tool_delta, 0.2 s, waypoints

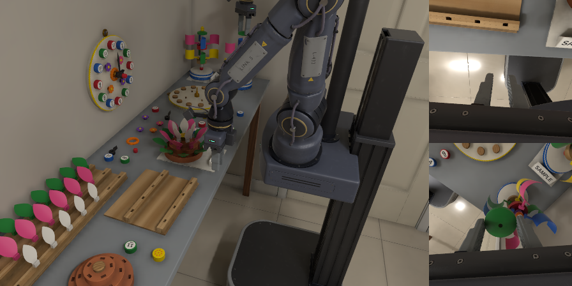R 151 383 1610, -1 100 -1, -43 1 91, 50. L 31 558 787, 0 100 0, 34 0 94, 23. Base. Camera 680, 2 53 85, 100 -4 0

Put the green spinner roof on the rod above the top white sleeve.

R477532485499500500490 L500500500 B500500500
